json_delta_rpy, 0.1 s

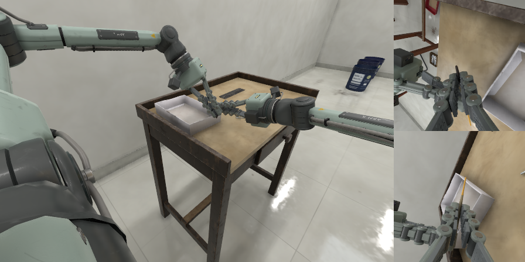R 567 386 84, 4 96 -29, 20 -29 -94, 5. L 520 382 91, 32 -51 -80, -37 71 -60, 5. Camera 130 64 346, 58 60 -55, 72 -70 0

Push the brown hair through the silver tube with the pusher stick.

{"right": {"grip": 0.00}, "left": {"grip": 0.18}}
